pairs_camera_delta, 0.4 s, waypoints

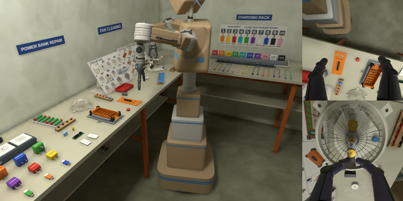R 22 -444 2194, 4 89 45, 93 14 -35, 11, tips 0 -12 146, 0 16 147. L -63 -114 1409, 3 89 46, -19 46 -87, 126, tips 0 75 146, 0 -74 147. Base. Camera 1587, -4 -89 -46

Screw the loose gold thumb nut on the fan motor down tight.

R: position x=+0 y=-6 z=+15 rotation rx=+0.2 ry=-8.2 rz=-4.3 grip=+19 thumb thumb_x=+0 thumb_y=-11 thumb_z=+0 index index_x=+0 index_y=+9 index_z=-1 | L: position x=+0 y=+0 z=+0 rotation rx=+0.1 ry=+0.0 rz=+0.0 | base forward=+0 left=+0 turn_left=+0.0
